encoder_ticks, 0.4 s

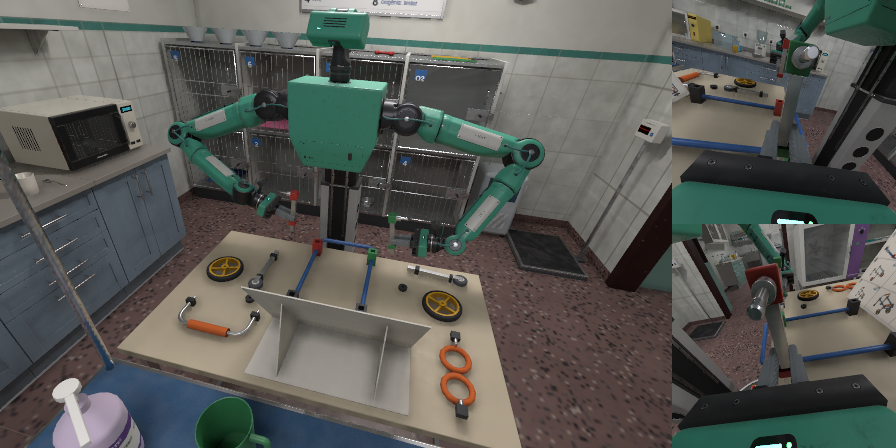R joints 13 70 -68 133 -55 22 -97, 252 -110 166, -1 95 -32, 100 1 0, 15. L joints 15 82 -73 112 -12 57 -140, 256 272 141, -8 -99 -13, -100 8 5, 15. Torso joints 759. Base. Camera 1205 249 761, -84 -17 -52, -23 97 5
2194,2849,1276,3562,1420,2293,948,15,2217,2982,1213,3325,1907,2694,456,15,759,0,0,2048

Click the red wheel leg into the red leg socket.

2140,2801,1297,3547,1462,2298,869,0,2144,2989,1201,3306,2034,2749,280,0,759,0,0,2048
